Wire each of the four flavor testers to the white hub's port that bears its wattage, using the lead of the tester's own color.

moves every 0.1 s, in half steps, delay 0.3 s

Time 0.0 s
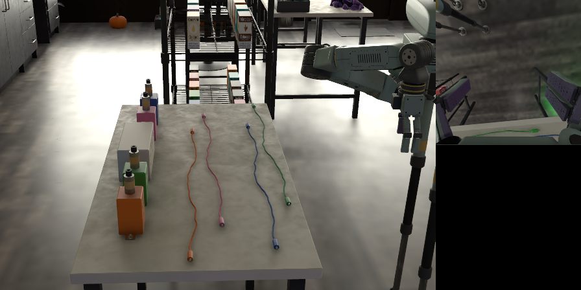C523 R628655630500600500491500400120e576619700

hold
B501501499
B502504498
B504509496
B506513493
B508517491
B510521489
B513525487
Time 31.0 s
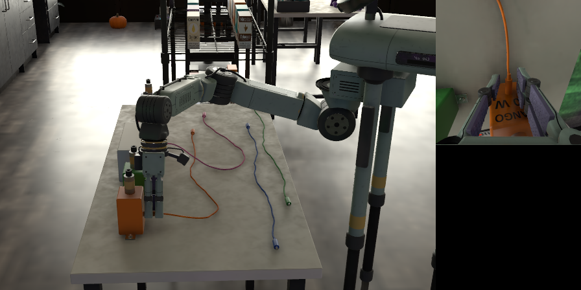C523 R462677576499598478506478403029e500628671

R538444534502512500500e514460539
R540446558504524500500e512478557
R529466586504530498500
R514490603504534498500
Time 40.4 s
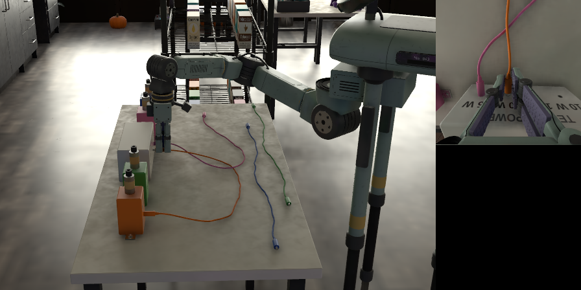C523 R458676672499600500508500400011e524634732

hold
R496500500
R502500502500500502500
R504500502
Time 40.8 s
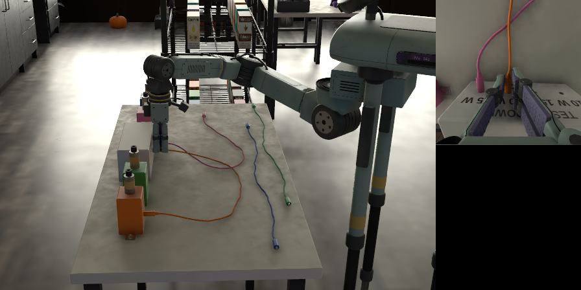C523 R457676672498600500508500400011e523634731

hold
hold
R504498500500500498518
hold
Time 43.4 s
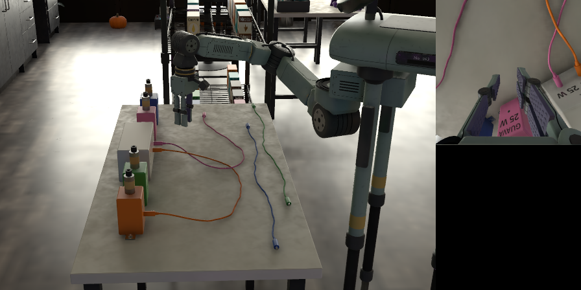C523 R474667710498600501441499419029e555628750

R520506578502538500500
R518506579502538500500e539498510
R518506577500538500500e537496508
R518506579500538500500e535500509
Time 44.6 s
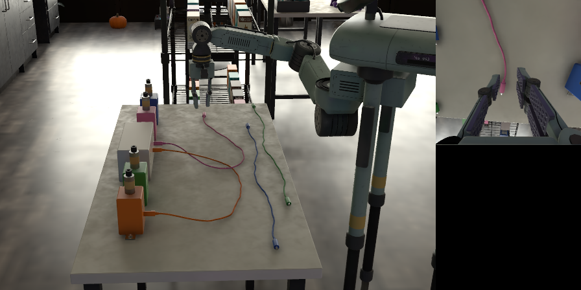C523 R487671761500600501400500493029e575630756

R501502510500504500500
R500500504
hold
hold
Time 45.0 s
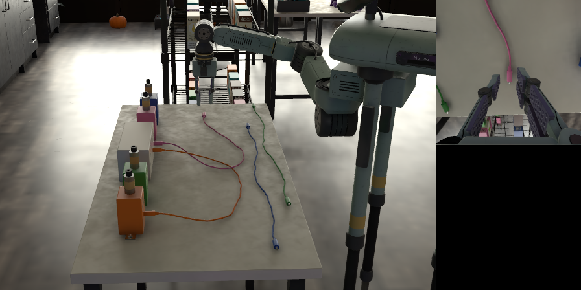C523 R488671766500600501400500501029e575631757

R496526500502502500494
R494550501
R496558500e505524506
R498548502e504514504
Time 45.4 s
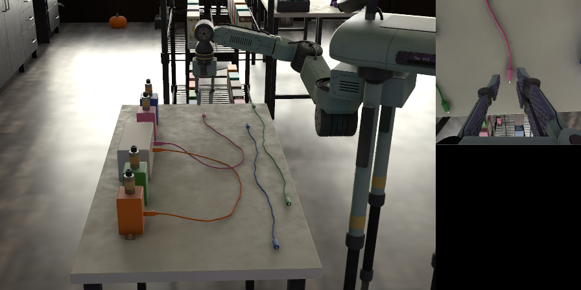C523 R488672766500600502400500502029e575631757

R500534500e504514504
R500522500
R500510500
hold
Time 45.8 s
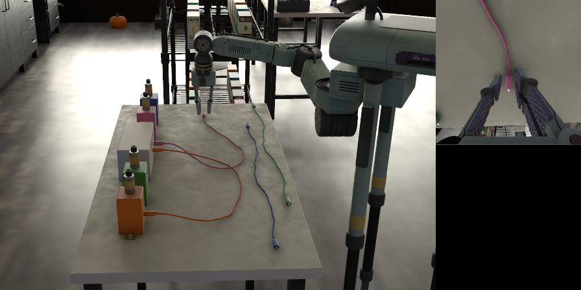C523 R487683766500600502400500502023e576636758

R500500500
R500500502500500500476
hold
R500500500
hold
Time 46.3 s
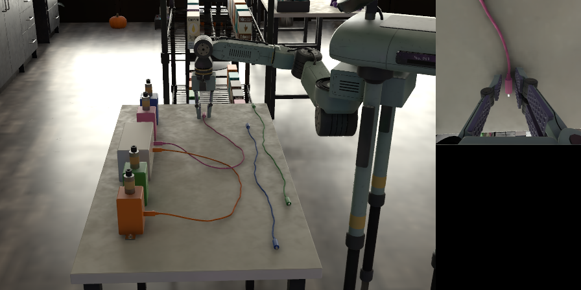C523 R487685766500600502400500502023e576636758

hold
hold
hold
hold
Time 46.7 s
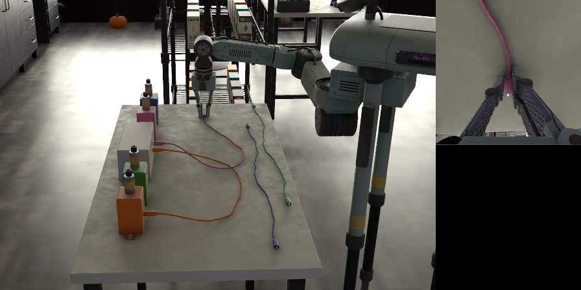C523 R487685766500600502400500502012e576637758

hold
hold
R500484500500496502500
R500470500500490502500
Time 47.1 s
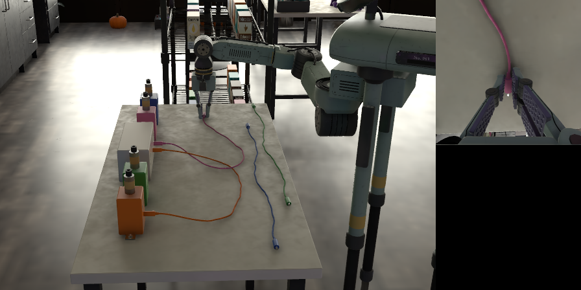C523 R487685766500600502400500502011e576637758

R500458500500478502500
R500456498500470504500
R498454496498466504500
R497456492498464504500e500482496
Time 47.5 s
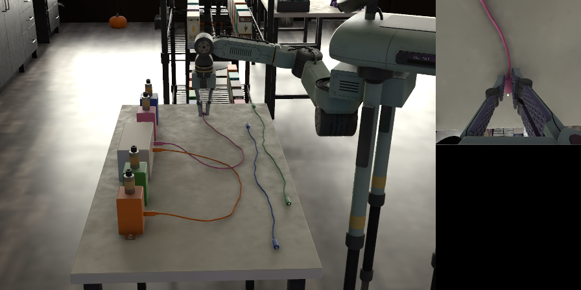C523 R487681766499600502400499497011e576635758

R492460485498462504500e496484496
R488466475498464504500e494490497
R485476465498464504500e490496497
R482486462498464504500e486498497
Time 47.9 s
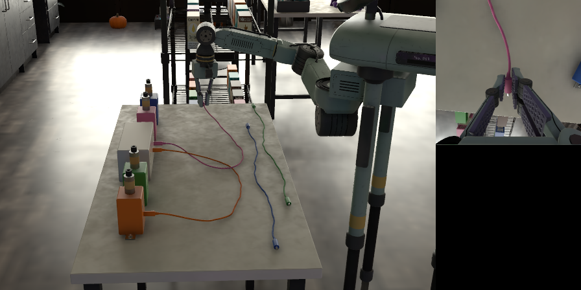C523 R486670765495600501405495468011e577632757

R482492460496464504500
R480496458496464504500
R480500458496464504500
R482500458496466502500
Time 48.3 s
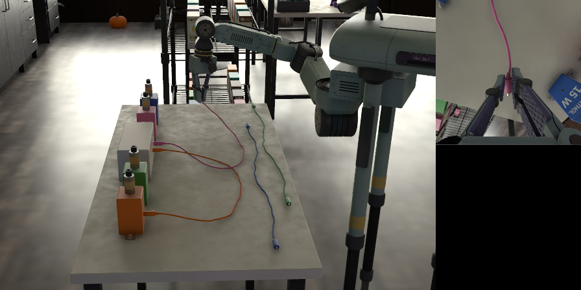C523 R483666757492600498417492444011e574631757

R482500458496464502500
R482502458496464502500
R482502458496464502500e478506496
R482500458496464502500e475500494
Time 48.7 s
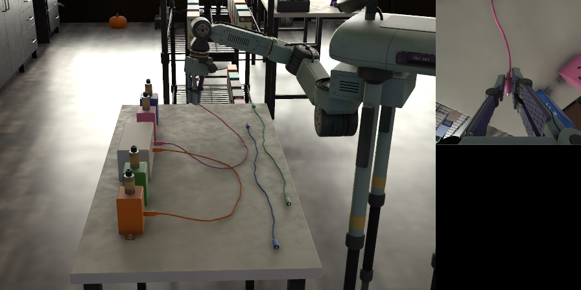C523 R479666749491599493433489427011e570634756

R482498458496464502500e477490492
R482500458494466503500e481482492
R482502460494466503500e479490492
R482504460494464503500
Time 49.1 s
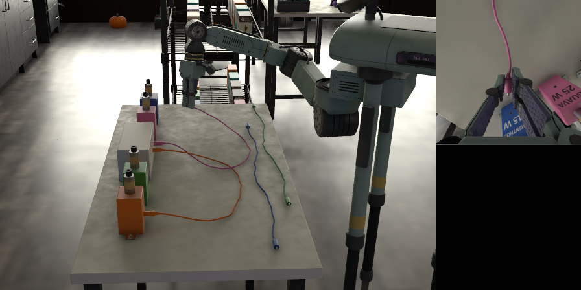C523 R475666739491599488455486412011e565634755

R480508460496464500500
R478512460496464500500
R478518464496464500500
R479526470496468500500
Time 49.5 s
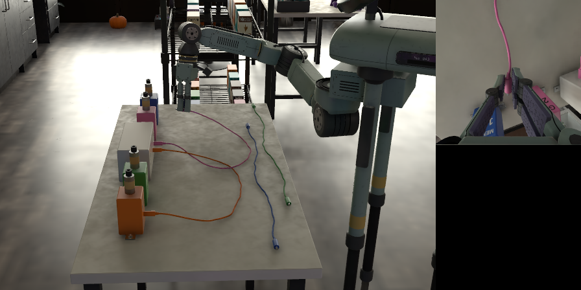C523 R471667731494598482480482404011e559634754

R478538476496480500500e473520493
R476544480e479516494
R477530490
R480510496
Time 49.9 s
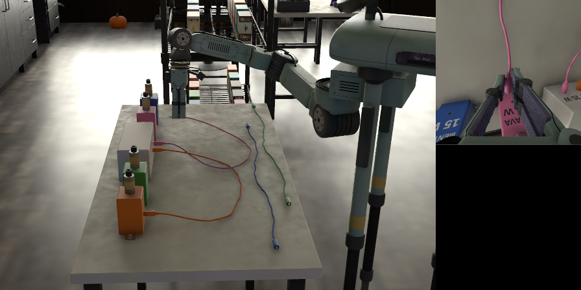C523 R466672723499598479504479402011e551639752

R488502499
hold
hold
hold
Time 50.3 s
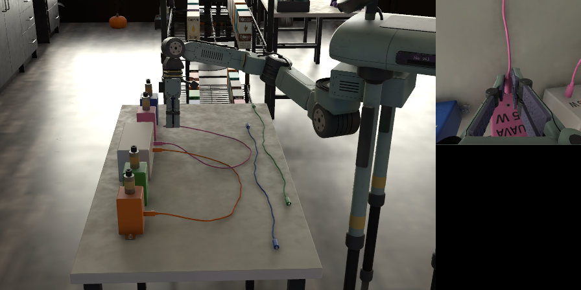C523 R461677721499598478506478403011e548640750

R488498499500498502500
R476498498
R476500498
R482500500
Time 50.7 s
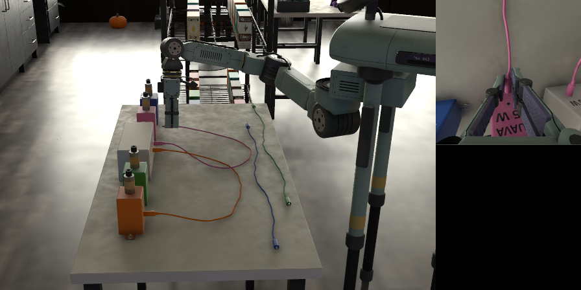C523 R460677721498597478507478403011e548640750

R484498500
R484500500500500502500
R480500500
R478500500500500504500
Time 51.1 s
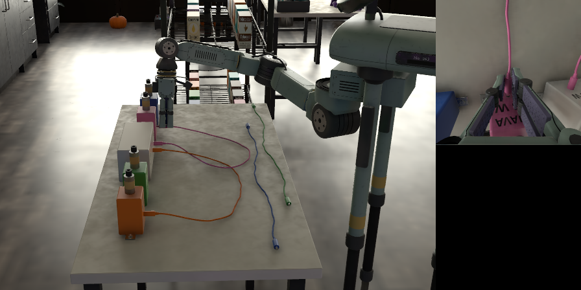C523 R456676721499598478507478403011e543640748

R480502500
hold
R496500500
R502500500500502502500
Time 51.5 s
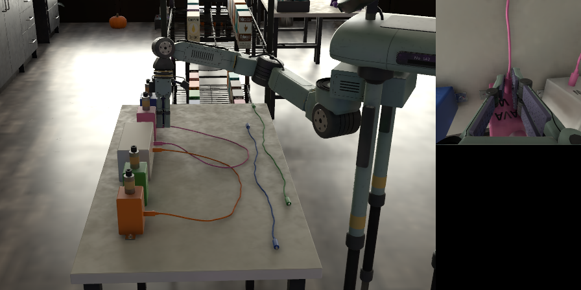C523 R454677721499598478507478403011e541640746

R504500502
hold
hold
R502500500500500500518
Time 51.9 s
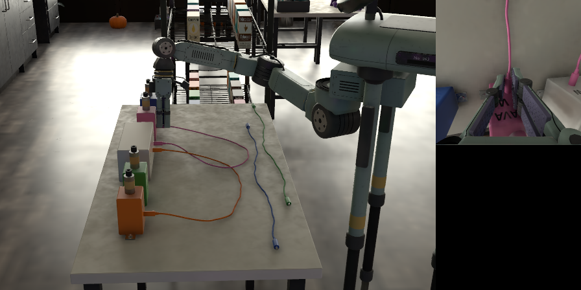C523 R454677721498598478507478403011e542640747

hold
hold
hold
hold
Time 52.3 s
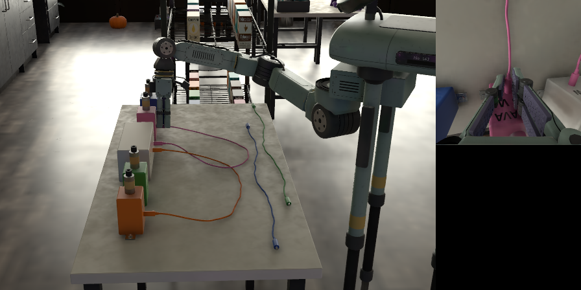C523 R455677721498598478507478403019e542640747

hold
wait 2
R513482505
R527462511e521476508
R542448520502512500500
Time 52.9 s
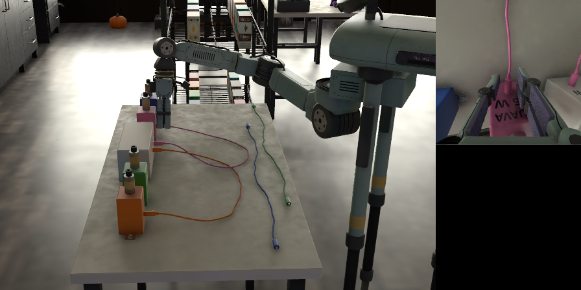C523 R455677721498598478507478403030e542640747

R551450529504524500500
R558466540504532500500
R561486550504536498500e569486525
R560500554504536498500e573490523
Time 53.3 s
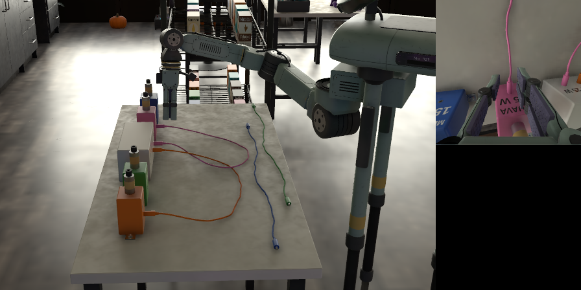C523 R463667725496598480498480402030e550635750

R560504556504536498500e570492519
R560506556504536498500
R560506558504536498500
R560506556506536497500
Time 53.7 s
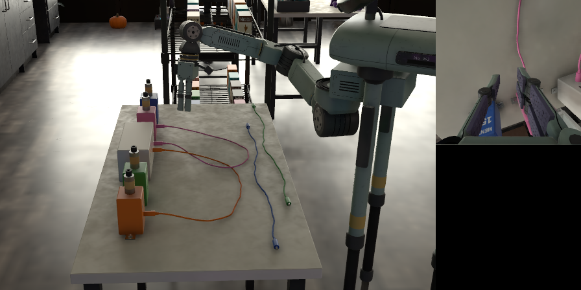C523 R476666736492599485472483405029e566633755

R560506556504536496500e565492506
R560504556504536496500
R560504558504536496500
R560506556504536496500
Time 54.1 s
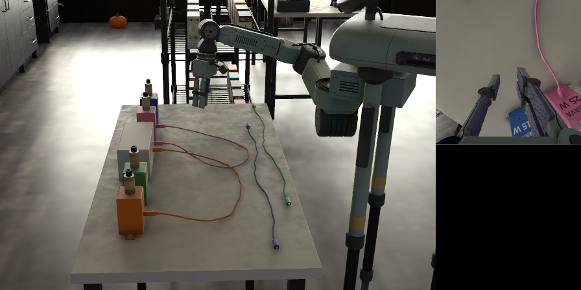C523 R490667750490599491445487418029e581633758

R560506556504536496500e556490495
R562506556504536496500
R560504556504536496500
R560504556502536496500
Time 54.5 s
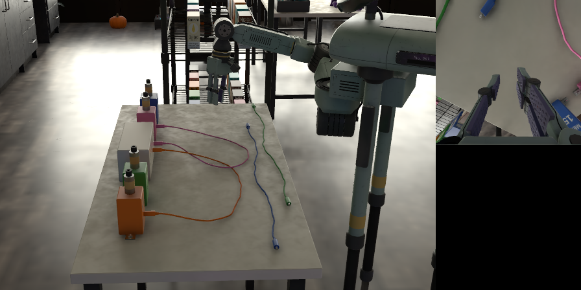C523 R502668761491600496426491433029e594632757

R560506556501536494500e541494492
R560506556503536494500e539490490
R562504556503538494500e539490488
R562504556502536496500e537492488
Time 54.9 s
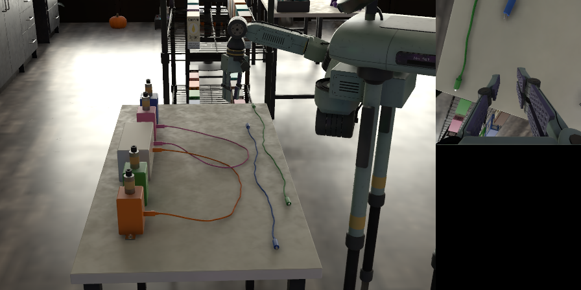C523 R517669774494600500409495458030e605631756

R560504554502534496500
R549504545502530496500
R538504534500524496500
R524502524500514496500
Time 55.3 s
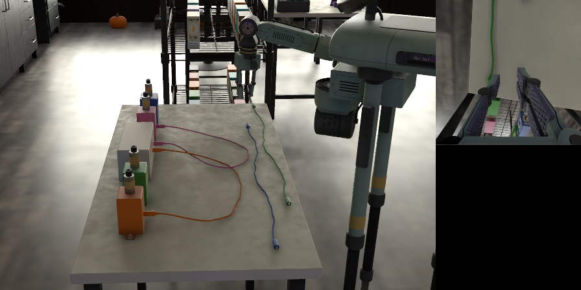C523 R530670786498600502401498483029e613630753

R516502517502510498500
R507500507
hold
hold
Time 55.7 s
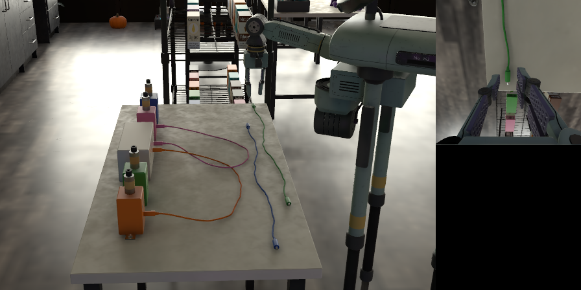C523 R534671790500600502400500493030e615630753

hold
R498514500498500500494
R496530502
R496548504e502518504
R496556504
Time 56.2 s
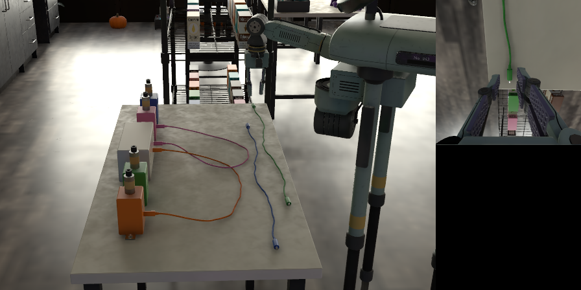C523 R534671791500600503400500494029e615630753

R498544502
R498532500500498500500
R500520500
R500512500
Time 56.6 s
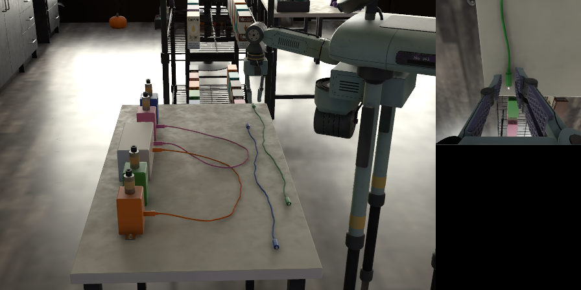C523 R534682791500600502400500494023e615635754

R500506500
R500502500
hold
R500500500500500500476
